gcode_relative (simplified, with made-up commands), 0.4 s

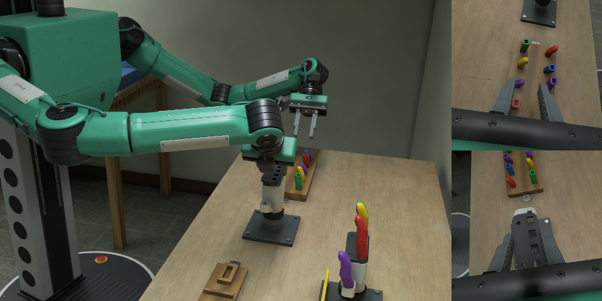R 734 -1 954, -17 63 -76, 97 25 0, 39. L 669 341 914, 18 -69 -71, -97 -25 0, 34. Base. Camera 1161 -932 1431, -47 79 -39, 86 51 1

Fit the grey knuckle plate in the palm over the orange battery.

T1 G91 G1 X-4.6 Y17.5 Z-9.7 A0.0 B0.0 C0.0 S33.2
T2 G91 G1 X0.0 Y0.4 Z-0.2
